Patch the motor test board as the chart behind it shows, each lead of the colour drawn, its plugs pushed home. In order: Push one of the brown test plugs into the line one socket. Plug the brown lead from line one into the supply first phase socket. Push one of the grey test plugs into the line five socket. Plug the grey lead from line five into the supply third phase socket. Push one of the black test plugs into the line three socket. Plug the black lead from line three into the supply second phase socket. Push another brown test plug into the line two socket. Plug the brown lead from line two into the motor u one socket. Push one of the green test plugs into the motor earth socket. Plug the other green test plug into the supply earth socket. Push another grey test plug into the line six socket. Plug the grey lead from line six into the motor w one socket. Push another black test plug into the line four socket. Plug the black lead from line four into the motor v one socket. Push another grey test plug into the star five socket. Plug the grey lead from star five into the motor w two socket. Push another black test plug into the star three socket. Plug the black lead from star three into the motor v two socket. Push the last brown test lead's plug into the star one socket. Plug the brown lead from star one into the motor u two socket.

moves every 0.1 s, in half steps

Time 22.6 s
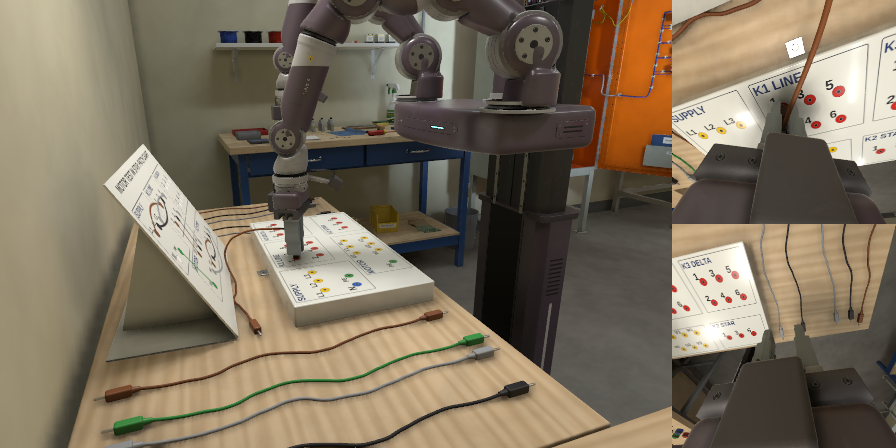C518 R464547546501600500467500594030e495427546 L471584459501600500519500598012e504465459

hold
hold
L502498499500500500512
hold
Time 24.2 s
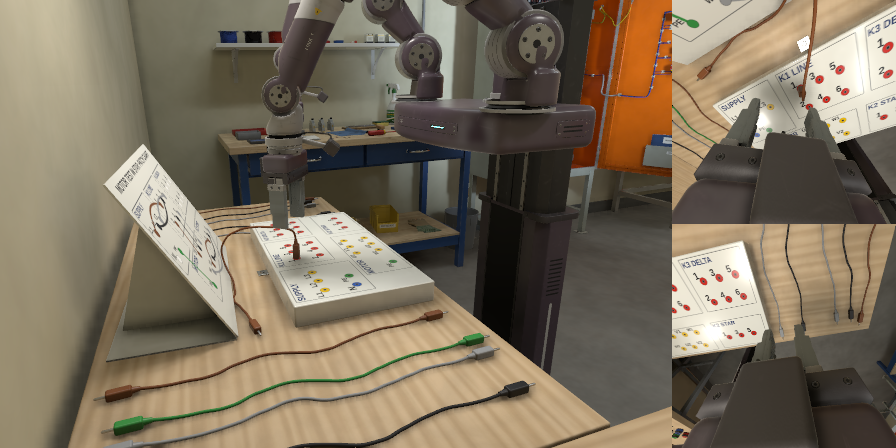C518 R464547546500600500467500594030e495427546 L470565451500600499533501594065e510450451

L486496389500552500500
L488500383500556500500
L488500383500556500500
L488504388498558501500
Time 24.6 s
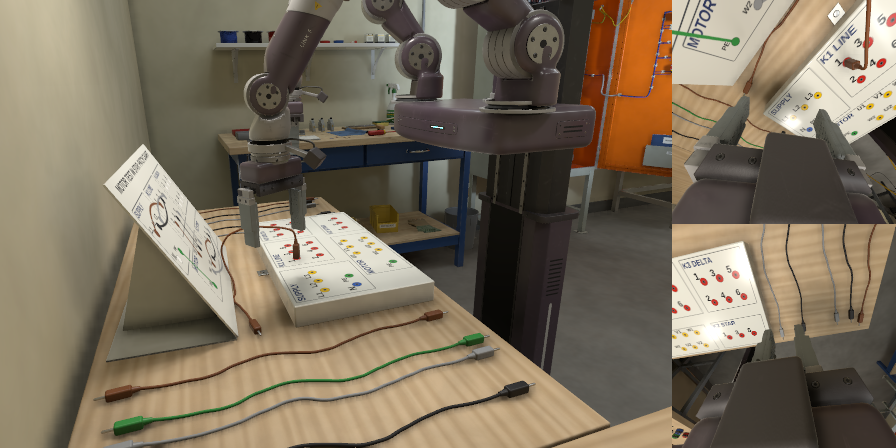C518 R464547546500600500467500594030e495427546 L467564428500600500566500575094e510453437

L489510394498556501500
L490518407498550501500
L492524425498544501500
L495522449498532501500
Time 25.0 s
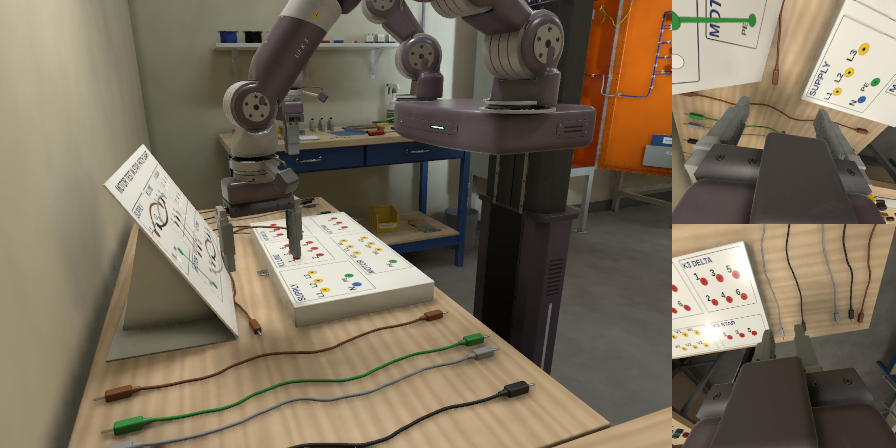C518 R464547546500600500467500594030e495427546 L465567405501600501591499541094e510461426

L497516472498518501500
L500508488497508502500
hold
L501500502
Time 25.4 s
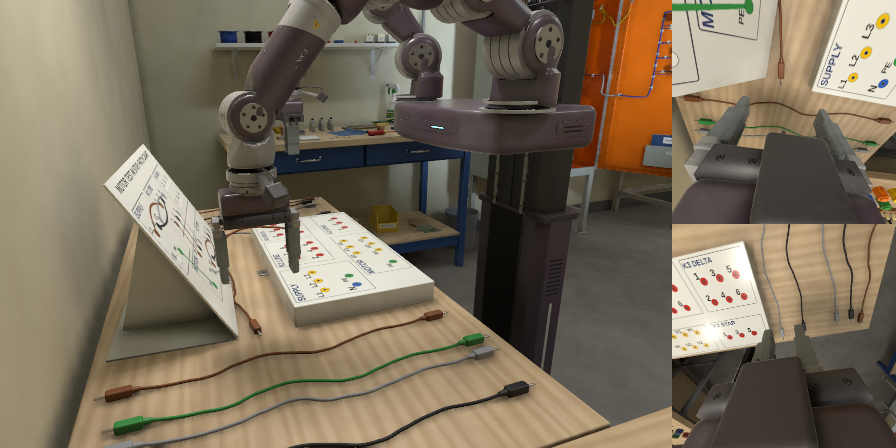C518 R464547546500600500467500594030e495426546 L464570401500600499595500532094e510464424

hold
hold
hold
L499506503500498500460
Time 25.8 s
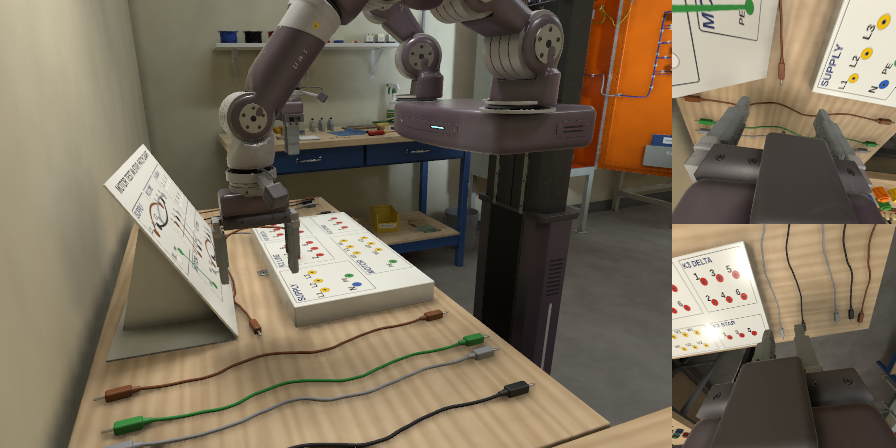C518 R464547546500600500467500594030e495427546 L464570401500600499595500533094e510464424

L495516508500494500460
L490530515500490500460
L486544523500488500469
L481552526500486500500
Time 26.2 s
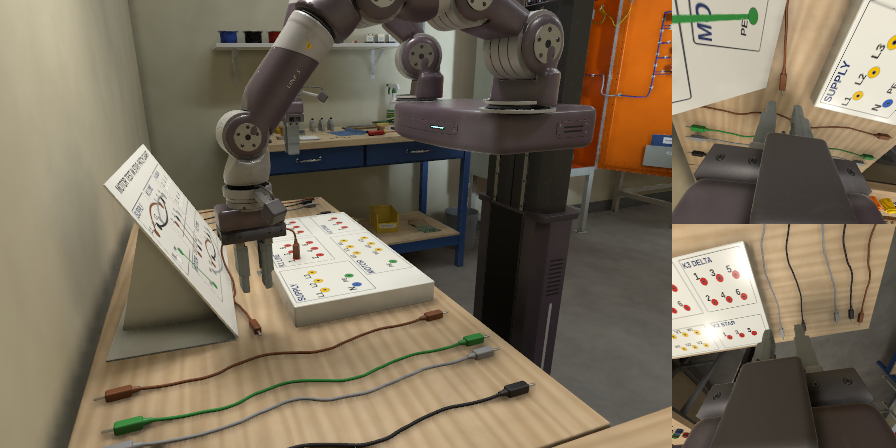C518 R464547546500600500467500594030e495427546 L461578405501600499592500540024e507470425

L481550526500486500500
L488536519500488500500
L493522511
L498508504499498503500
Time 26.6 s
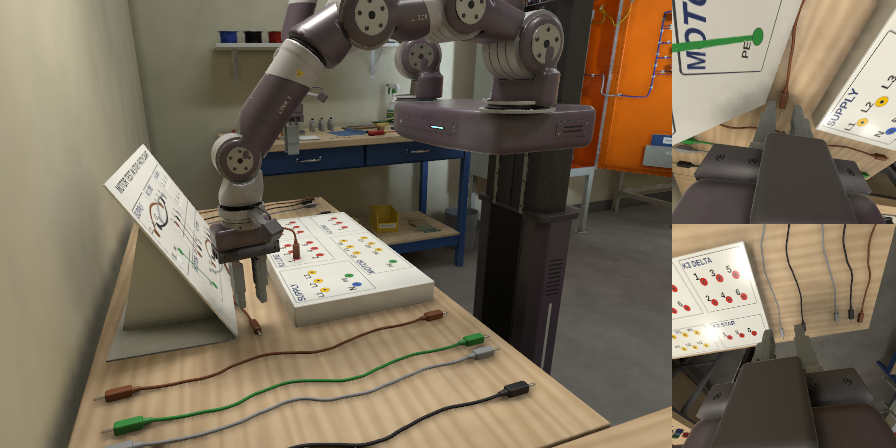C518 R464547546500600500467500594030e495426546 L458585408501600499589499546024e504479427

L501502502
hold
hold
hold
L505506492500500500506
